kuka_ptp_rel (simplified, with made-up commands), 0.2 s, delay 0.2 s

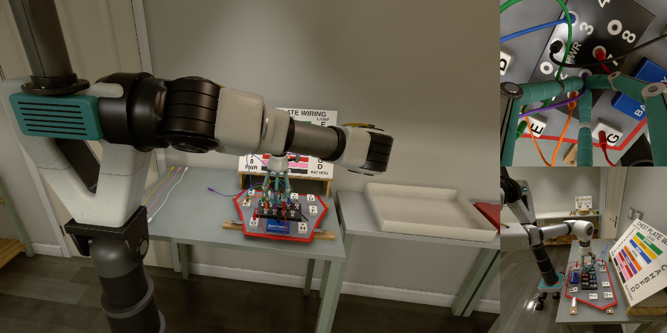R joints 54 65 -75 114 68 -80 -131, 483 -343 939, 1 0 -100, -100 0 -1, 3, tips 0 -7 201, 8 4 201, -5 5 200. Torso joints 521. Base. Camera -415 -365 1549, 88 12 -46, 14 -99 2

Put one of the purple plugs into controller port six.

PTP_REL {A1 -0.28, A2 -0.15, A3 -0.14, A4 -0.34, A5 -0.27, A6 0.35, A7 -0.10}
GRIP(0.5)
SET_thumb({thumb_x 0.0, thumb_y -1.7, thumb_z -0.4})
SET_index({index_x 1.4, index_y 0.4, index_z 0.0})
SET_middle({middle_x -3.5, middle_y -1.6, middle_z 0.0})
